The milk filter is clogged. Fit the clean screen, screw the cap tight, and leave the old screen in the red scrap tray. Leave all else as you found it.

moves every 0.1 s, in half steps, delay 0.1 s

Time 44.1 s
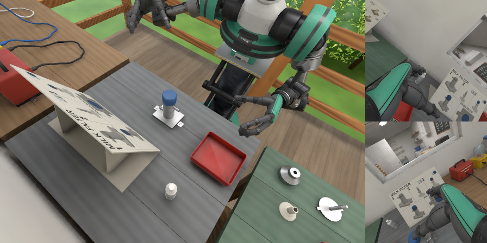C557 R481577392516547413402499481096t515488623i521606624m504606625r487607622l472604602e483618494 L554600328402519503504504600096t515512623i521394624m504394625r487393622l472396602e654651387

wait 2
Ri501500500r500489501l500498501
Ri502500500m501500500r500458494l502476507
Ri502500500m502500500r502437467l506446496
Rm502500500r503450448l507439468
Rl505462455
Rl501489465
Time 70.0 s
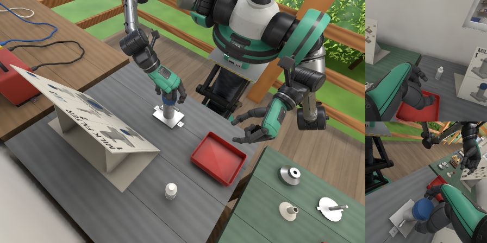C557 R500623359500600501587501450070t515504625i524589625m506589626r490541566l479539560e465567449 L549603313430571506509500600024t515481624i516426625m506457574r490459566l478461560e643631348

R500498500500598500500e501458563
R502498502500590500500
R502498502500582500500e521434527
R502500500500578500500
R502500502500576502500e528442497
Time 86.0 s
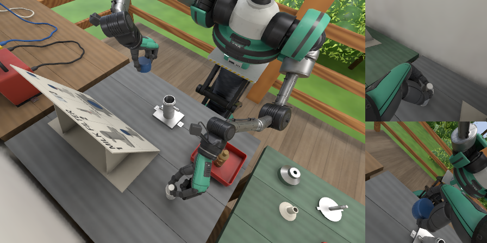C557 R474611387500600500546500589047t515515624i524577626m505576625r490543556l478542551e470555444 L506632278429569484477500597002t515467624i516443625m507457573r490460565l479461559e605632348

L499480504500504500500t501493498i501507498m500500497r500500497l500500497e504492491
Rt502526495i499487498 L500450512500510500500m500500497e505484485
Ri498487498m501488497 L499426529500516500500t501492498i501508497m500500497r500500497l500500498e503482483
L497416549500518500500t501493498i501508497m500500497r499500497l501499498e502484487
L495416564500520500500m500500497l501499498e498484488
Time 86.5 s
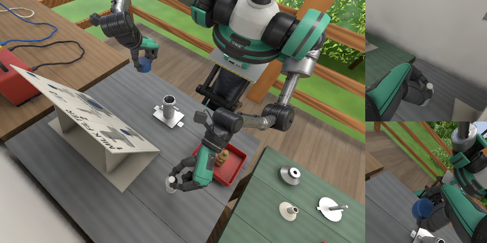C557 R474611386500600500546500589047t515514625i524577625m506576625r490543556l478542551e470555444 L506620283428569490485500599002t515467624i516443625m507456568r491460560l479460555e605629346

L496414568500522500500t501491497i501509497m500500497r500499497l500499498
L495422574500522500500t501489497i501511496m500500497r500499498l500500498
L494428580500522500500t501487496i502512495r500499498l500500498
Rt502527494m500487496 L494440587500524500500t502485495i503514494m500499498r500499499l500499498
L493452595502524500500t502484495i503516494l500499499
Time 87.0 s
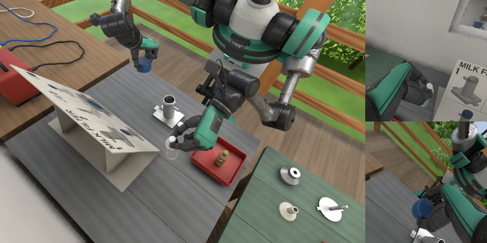C557 R474611387500600500546500589048t515514625i524577625m506576625r490543556l478542551e470555444 L504599304427568503505501600002t515467624i516443625m507456564r490459557l479459552e603625343

L492470601502524500500t502483494r499499499
Rt502529493i498485497m499486495 L493484605500524500500r499499499e491506508
L493496605500522500500i502516493
L493502605502522500500e492508512
Rt502531493 L491502605502522500500e500498500
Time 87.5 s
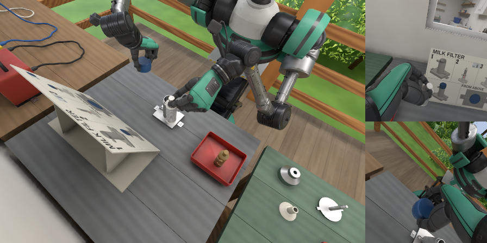C557 R474611387500600500546500589047t515515624i523577625m505576625r490543556l478542551e470555444 L503594332429568518526501597002t515466624i516443625m507455563r490458556l478458551e600626345

Ri499484497m501486496 L491502607500522500500e496496499
L493502593500520500500e495494497
Rt502530493i499485497 L495502572500516500500t502487496i502514495r500499500e498486490
L498502545502510500500t502485495i503516494e501488492
Rt502528494i498486497m499487496 Lt502484494
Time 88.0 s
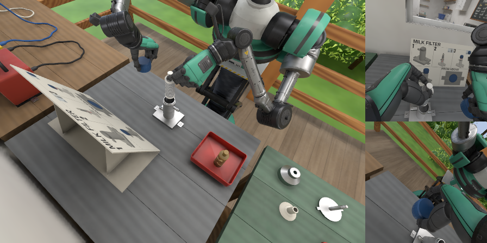C557 R474611387500600500546500589047t515514624i524577625m507576625r490543556l478542551e470555444 L501595357434569530542501591002t515466624i516443625m507455563r490457556l478458551e599625345

Ri498487498 L500498502t502486496i502514495
Rt502527495 Lt502492498i501509497
Rm500488497 Lt501494499i501507498
hold
L500504500t501493498
